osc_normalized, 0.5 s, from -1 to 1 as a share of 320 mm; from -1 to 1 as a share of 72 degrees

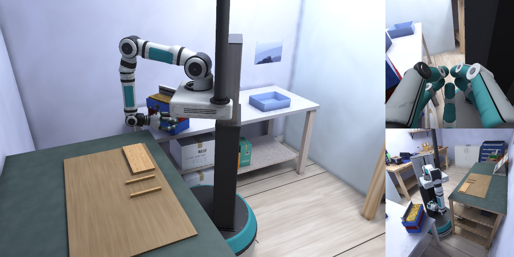R 215 -124 788, -93 -31 -18, 0 51 -86, 16, tips 0 -16 147, 15 -5 147, 10 13 147, -9 13 146, -15 -5 147. Base. Camera -118 1387 1510, 13 -89 -44, -99 -15 -1

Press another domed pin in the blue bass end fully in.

[0.245, -0.114, -0.130, 0.005, 0.016, 0.456, 0.79, 0.000, 0.000, 0.000, 0.000, 0.000, 0.000, 0.000, 0.000, 0.000, 0.000, 0.000, 0.000, 0.000, 0.000, 0.000, 0.000, 0.000, 0.000]
